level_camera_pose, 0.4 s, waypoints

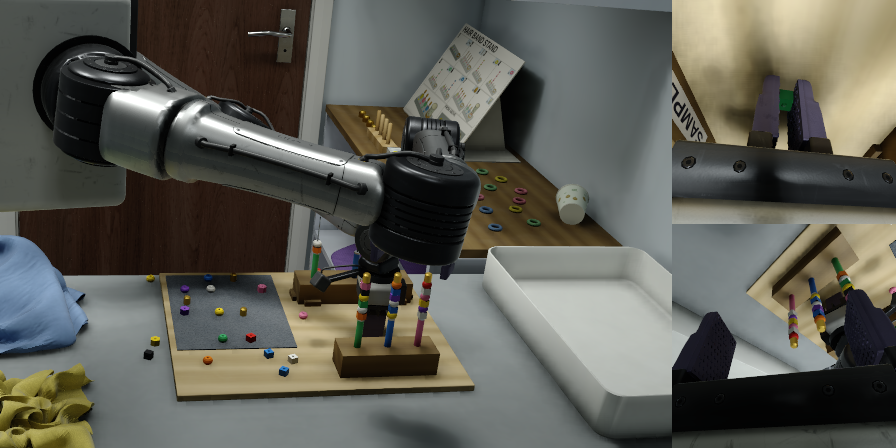R 176 584 1272, 0 100 0, -93 0 37, 94. L 148 806 1452, 0 100 0, -9 0 100, 12. Base. Camera 831, 4 39 92, 99 -11 0
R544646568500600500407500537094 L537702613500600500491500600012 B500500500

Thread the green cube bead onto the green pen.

L534690617500600500488500599008
